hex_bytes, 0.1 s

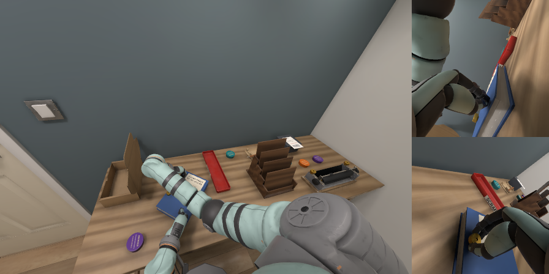R -107 600 420, 0 100 0, 83 -1 56, 14, tips 11 25 104, 20 52 105, 5 52 106. L -72 605 252, -14 72 68, -40 59 -70, 0, tips 11 -40 102, 18 -43 106, 3 -42 106. Base. Camera 645, 3 61 79, 100 -5 0

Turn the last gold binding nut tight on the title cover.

7FD8008058077FF7E0FEA7EC7B081A806825801803831814800800800800800800FFF800800800800800800800800800800800800
